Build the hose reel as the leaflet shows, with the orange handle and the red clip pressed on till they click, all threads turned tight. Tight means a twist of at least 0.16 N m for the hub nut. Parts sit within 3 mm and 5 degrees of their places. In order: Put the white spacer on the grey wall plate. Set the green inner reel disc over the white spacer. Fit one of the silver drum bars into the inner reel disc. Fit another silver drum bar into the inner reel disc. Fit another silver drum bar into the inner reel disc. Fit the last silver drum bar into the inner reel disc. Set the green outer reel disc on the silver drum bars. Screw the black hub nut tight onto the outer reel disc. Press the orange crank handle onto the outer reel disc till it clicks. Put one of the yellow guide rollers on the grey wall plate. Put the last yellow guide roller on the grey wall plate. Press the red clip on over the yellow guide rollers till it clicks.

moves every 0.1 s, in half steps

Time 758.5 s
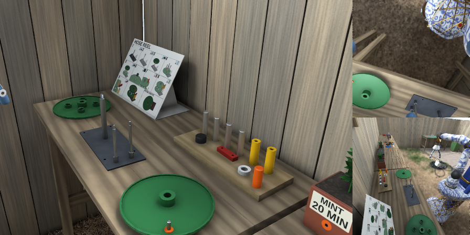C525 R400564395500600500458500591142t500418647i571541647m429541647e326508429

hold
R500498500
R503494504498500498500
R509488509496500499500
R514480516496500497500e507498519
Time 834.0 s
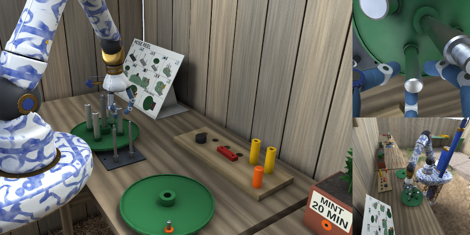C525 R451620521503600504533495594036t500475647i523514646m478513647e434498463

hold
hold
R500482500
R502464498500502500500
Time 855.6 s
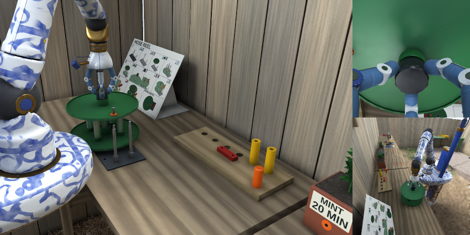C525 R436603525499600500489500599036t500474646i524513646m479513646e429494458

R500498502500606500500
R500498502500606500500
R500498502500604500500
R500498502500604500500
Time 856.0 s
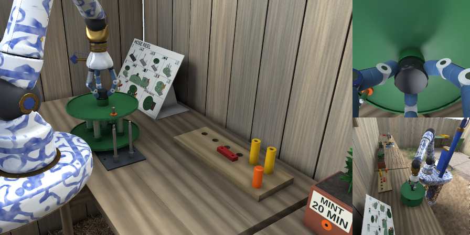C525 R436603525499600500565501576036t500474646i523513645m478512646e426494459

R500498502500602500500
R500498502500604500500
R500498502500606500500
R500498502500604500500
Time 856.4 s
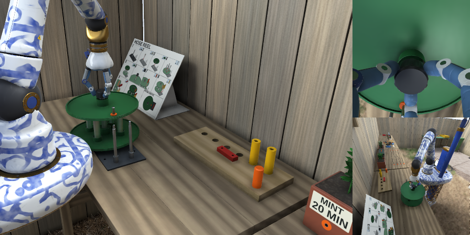C525 R436603525498600499600502507036t500474646i523513645m478512646e422493460

R500498502500604500500
R500498502500604500500
R502498502500604500500
R502498502500606498500
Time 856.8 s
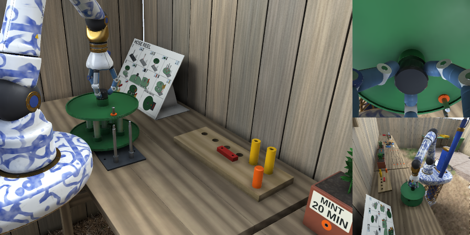C525 R436603525498600500581501441036t500474646i522513645m478512646e420493460

R502498502500606498500
R502498502500604500500i487492495m516492493
R502498502500600500500
R502498500498578500500
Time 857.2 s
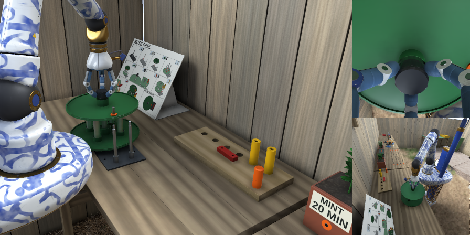C525 R436603525499600500504500400036t500475646i523514646m478513646e417493461

R502498500498556500500
R502498500500542500500t500508497i491494496m511494495e471502508
R502498500500522500500t500502499i498499499m503498499
Rt500499500i501500500m500501500
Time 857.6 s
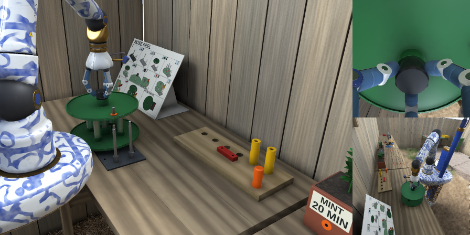C525 R436603525498600500472499404037t500474646i523514646m477513646e413494463

R502498500t500499500i501501500m499500500
Rt500498500i501501500m499500500
Rt500497500i502501500m499501500
Rt500494500i505502500m495503499
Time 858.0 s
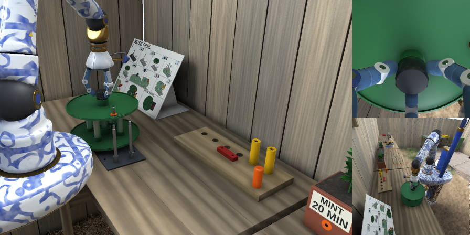C525 R436603525498600500473499404043t500471646i525515646m475515647e413494462

Ri504502500
hold
Rt500498500
hold
hold
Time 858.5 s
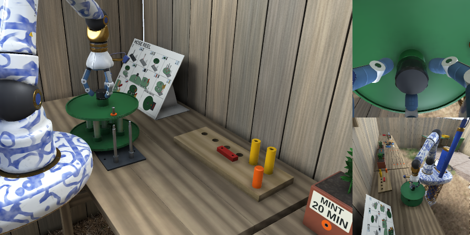C525 R436603525498600500473499404052t500466646i529517646m470517646e413494462

R500498500500474500500
R500498500502444500500
R500500500502420500500
R500500500500404500500
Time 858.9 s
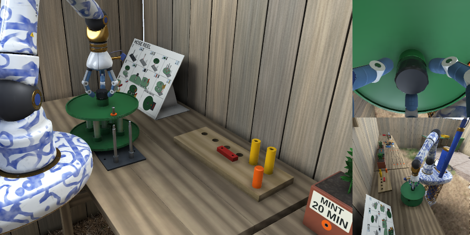C525 R436603525499600500520500402052t500466646i529517646m470517646e414493462

R502500500500396500500
R500500500502394500500
R500498498502396500500
R500498500500396500500
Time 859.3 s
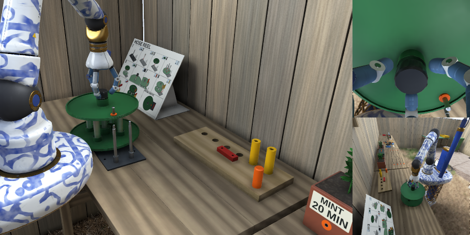C525 R436603525499600500585501447052t500466646i529517646m470518646e417493461

R502500500500396500500
R502500500500396500500
R500500500500394500500
R500500500500396502500
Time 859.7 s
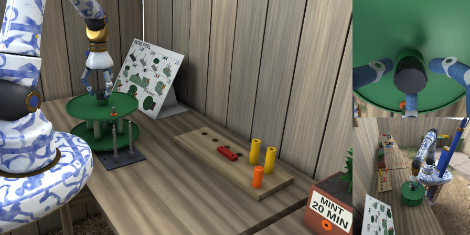C525 R436603525499600499597501526052t500466646i529517646m470517646e420493460

R500500500500396502500
R500498500502396500500
R500498500502394500500
R500500500500394500500
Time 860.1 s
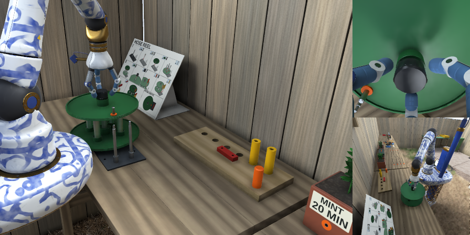C525 R436603525499600500548501588052t500466646i529517646m470518646e423493459

R502500500500396500500
R500500500500396500500
R500500498500396500500
R500500500500396500500
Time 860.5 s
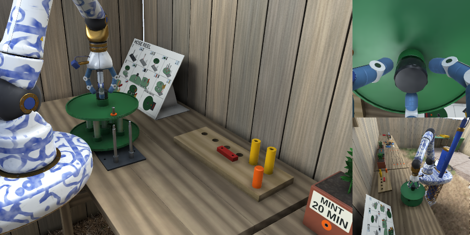C525 R436603525499600500470500595052t500466646i529517646m470518646e426494459

R502500500500394500500
R500500500500396500500
R500500500500396500500
R500500500500394500500
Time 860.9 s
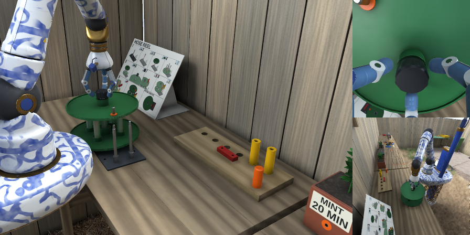C525 R436603525499600500415499553052t500466646i529517646m470518646e430494458

R500500500500396500500
R500500498500396500500
R500500500500394500500
R500500500502396500500
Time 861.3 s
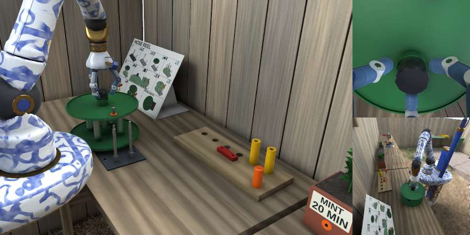C525 R436603525499600499406499465052t500466646i529517646m470518646e434495457

R500500500502396502500
R500500500500396500500
R502500500500396500500
R500500500500398500500t500502500i499499500m501499500
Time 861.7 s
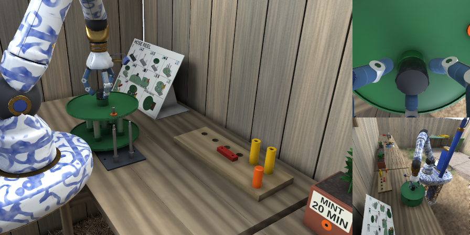C525 R436603525499600500461499408052t500466646i529517646m470517646e440497456

R500500500500412500500t500504500i497498500m503498500
R500500500500434500500t500504500
R500500498500464500500t500504501i497498501m503498501
Rt500504501i497498501m503498501
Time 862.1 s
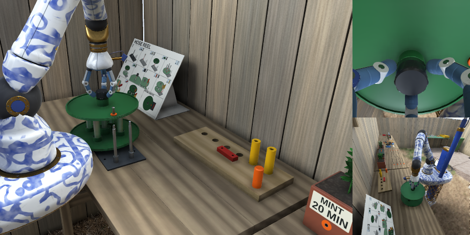C525 R436603525499600499501500400044t500471647i526515647m473516647e444499455

R500500500t500505500i496498500m503498500
R500500500500506500500t500506500i495497500m505497500
R500500500500528500500t500504500i495497500m501499500
R500500500500554500500t500503499i497498499m504498499
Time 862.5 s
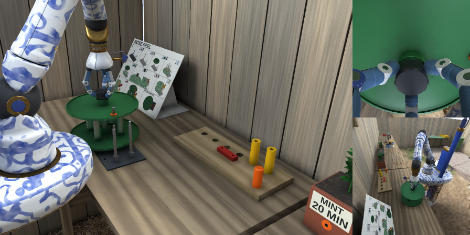C525 R436603525499600500486499401038t500474648i523513647m475515647e443498455

R500500500500578500500t500508497i490495496m509494496
R500500500500596500500t500512495i485493493m514491494
R500500500500602500500t500512494i484492492m515490493
R500498500500604500500t500512495i483492492m515490493
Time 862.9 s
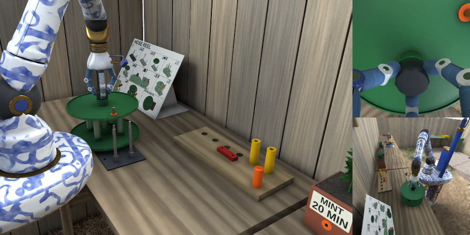C525 R436603525499600500423499436035t500476646i523512647m477514646e438496456

R500498500500604500500
R498498500500604500500
R498498502500604500500
R500498502500604500500
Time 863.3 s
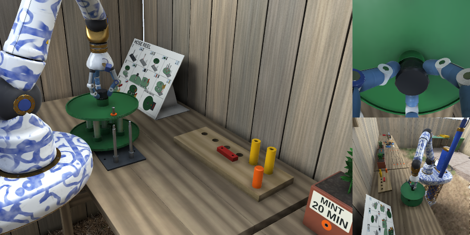C525 R436603525498600500400498501035t500476646i523512647m478514646e433495457

R500498502500604500500
R500498502500604500500t500512495i482494492m513489493
R500498502500606500500
R501498504500606500500
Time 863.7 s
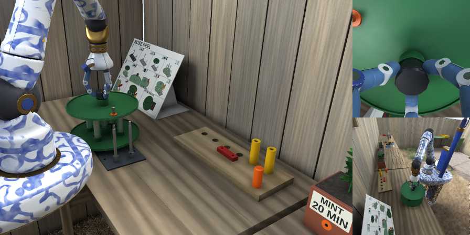C525 R436603525499600500440499580035t500475646i523512646m477514646e428494458

R501498504500604500500
R501498504500604500500
R502498502500604500500
R502498502500604500500
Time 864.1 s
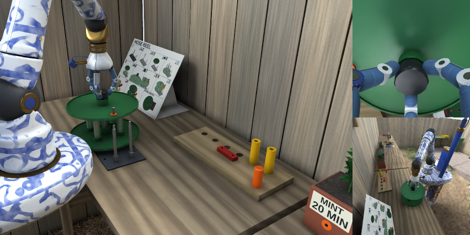C525 R436603525499600500515500599035t500475647i523512646m477513646e425494459

R502498502500604500500
R502496502500604500500
R502496502500604500500
R502498502500604500500
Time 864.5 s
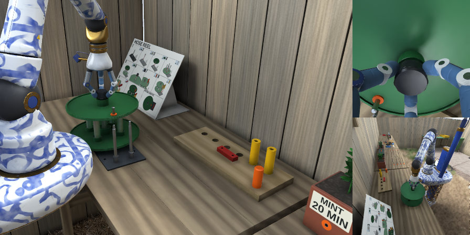C525 R436603525498600500582501557035t500475647i522512646m476513646e422493460

R502498500500604500500
R504496499498606500500
R504496499498604500500
R502498500500604500500
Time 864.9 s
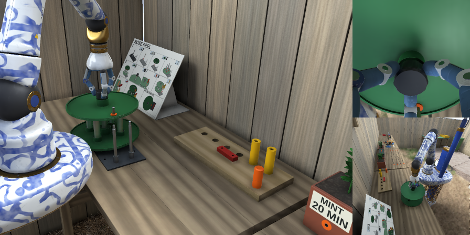C525 R436604525498600499598502480035t500475647i522512646m476513646e419493461

R502496500500606498500
R502496498498604498500i484494494m515492494
R500498498500604500500
R500496498500604500500
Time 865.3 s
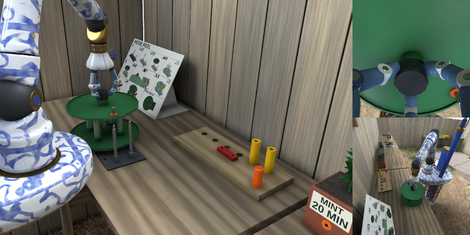C525 R436604525499600500553501415036t500475646i522513646m476513646e416493462

R500496498498604500500
R500498498498602500500
R500498498500586500500
R500496498500564500500t500510496i488495495m511493495
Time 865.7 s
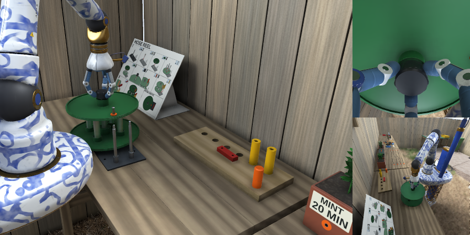C525 R436604525498600500486500401036t500475646i522513646m476513646e413494462

R498496500500536500500t500503499i496498499m504498499
R498496500500512500500t500499500i501500500m499500500
Ri501501500m499500500
Rt500498500m498500500
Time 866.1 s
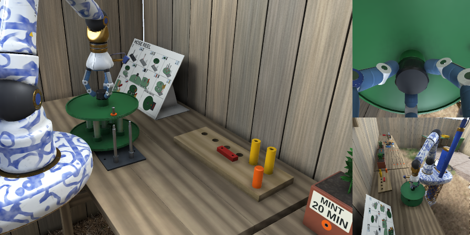C525 R436603525498600500475500403039t500474647i524513647m475514647e413494462

Rt500498500i501501500m498501500
Rt500494500i504503500m495503500
Rt500494500i506504499
Ri504503500m497502500
Rt500498500i502501500
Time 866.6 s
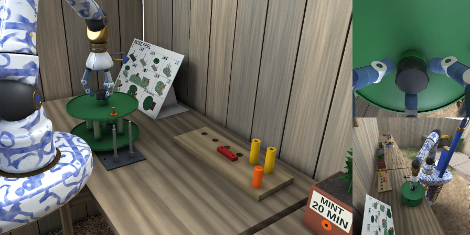C525 R436603525498600500476500403051t500467647i529517647m471517647e413494462

hold
hold
R500500500500474500500
R500500500500444500500
R502500500500420500500
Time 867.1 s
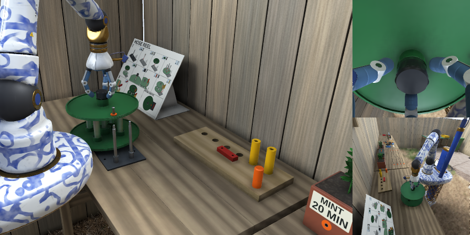C525 R436603525498600500496500400052t500466647i530517647m470517647e414494462

R500498500502402500500
R500498500502396500500
R500500498500396500500
R502500500500394500500
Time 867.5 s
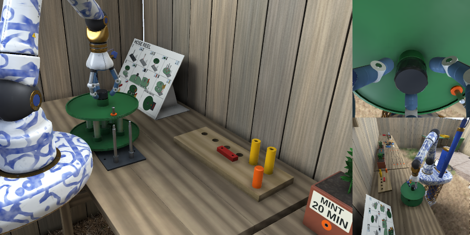C525 R436603525499600499568500426052t500466647i530517647m470517647e416493461

R500498500502396500500
R500498500502396500500
R500500500500394500500
R500500500500394500500
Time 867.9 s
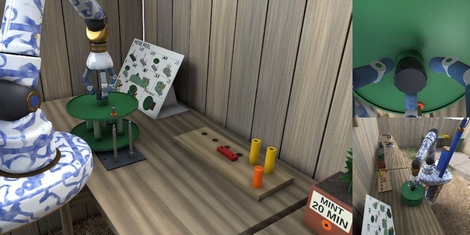C525 R436603525499600500599501488052t500466647i530517647m470517647e419493461

R500500500500396500500
R500500498500396500500
R500500500500396502500
R500500500500396502500
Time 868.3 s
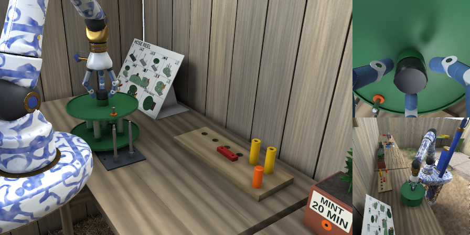C525 R436603525499600500577501564052t500466647i530517647m470517647e422493460

R500500500500396500500
R500500500502394500500
R500500500502394500500
R502500500500396500500
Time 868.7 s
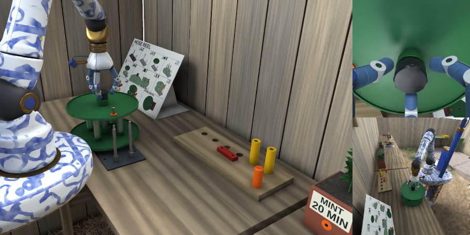C525 R436603525499600500496500600052t500466647i530517647m470517647e425494459

R500500500500396500500
R500500500500396500500
R500498500500396500500
R500498500500394500500
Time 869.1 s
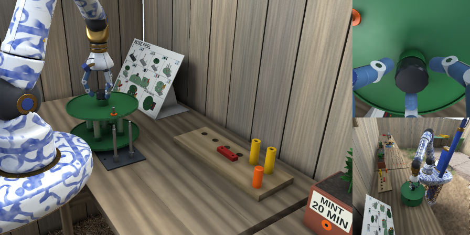C525 R436603525498600500425499567052t500466647i530517647m470517647e429494458

R500500500500394500500
R500500500500396500500
R500500500502396500500
R500500500502396500500
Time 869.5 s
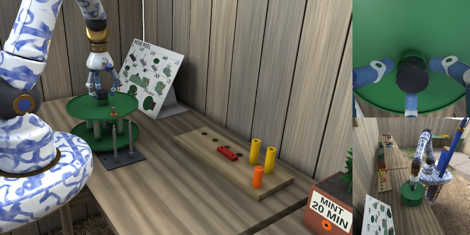C525 R436603525499600499400499502052t500466647i530517647m470517647e434495457

R500500498500396500500
R500500498500396500500
R500500500500396500500
R500500500500396500500
